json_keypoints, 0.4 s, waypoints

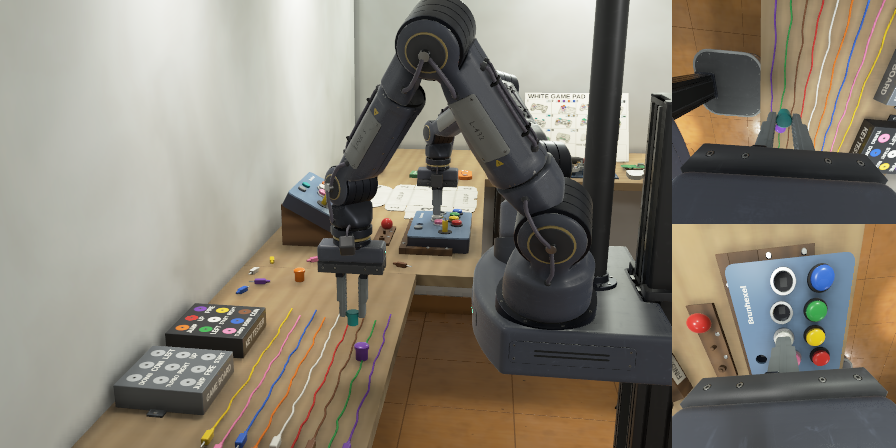R 291 -749 77, 0 0 -100, -100 1 0, 0. L 382 139 134, 0 0 -100, 100 0 0, 22. Base. Camera 173 1344 640, 18 -94 -28, -98 -19 -2
{"right": {"points": [290.2, -748.2, 196.9, 300.7, -748.6, 77.0, 280.7, -748.4, 76.9]}, "left": {"points": [382.1, 139.5, 253.6, 403.1, 138.9, 133.6, 360.8, 138.9, 133.6]}, "base": [0.0, 0.0, 0.000]}

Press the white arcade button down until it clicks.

{"right": {"points": [290.7, -748.7, 182.9, 300.8, -748.6, 62.9, 280.5, -748.4, 62.9]}, "left": {"points": [382.1, 138.7, 253.6, 391.9, 138.8, 133.6, 371.9, 139.0, 133.6]}, "base": [0.1, 0.7, 0.000]}
